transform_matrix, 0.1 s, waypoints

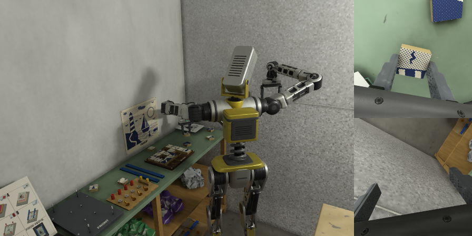R 313 -344 369, 0 0 -100, 0 100 0, 110. L 541 222 66, 0 0 -100, -22 98 0, 45. Base. Camera -1419 471 920, 93 -9 -35, -11 -99 -6
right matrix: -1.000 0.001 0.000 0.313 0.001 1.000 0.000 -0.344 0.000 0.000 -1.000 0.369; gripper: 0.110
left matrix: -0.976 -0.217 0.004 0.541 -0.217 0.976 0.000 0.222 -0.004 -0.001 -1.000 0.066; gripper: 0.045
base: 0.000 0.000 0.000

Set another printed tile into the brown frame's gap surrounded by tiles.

left matrix: -0.586 -0.810 0.005 0.451 -0.811 0.586 -0.001 0.290 -0.002 -0.004 -1.000 0.066; gripper: 0.035
